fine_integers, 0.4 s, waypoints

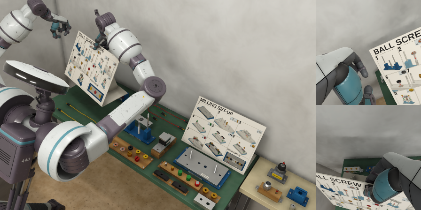R 703 243 1271, -28 60 -75, 84 -23 -49, 0, tips 21 50 152, 29 66 153, 9 68 154. L 667 495 1274, 0 0 -100, -100 0 0, 13, tips 24 -35 133, 26 -81 135, 8 -54 93. Base. Camera -432 -896 2150, 66 40 -63, 56 -83 6
70316,24272,127112,-20225,-13285,-1397,0,2121,5033,15236,2901,6621,15343,894,6785,15434,66669,49471,127406,22208,-22206,24,1291,2435,-3458,13314,2604,-8147,13524,821,-5430,9320,0,0,0

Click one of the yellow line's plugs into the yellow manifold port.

64899,10017,132345,-22116,-10210,-2665,0,2745,9244,12883,2871,3922,13879,718,5050,14503,66623,49442,127473,22219,-22214,3,1274,2436,-3510,13324,2567,-8186,13449,817,-5372,9329,4,-7,-1
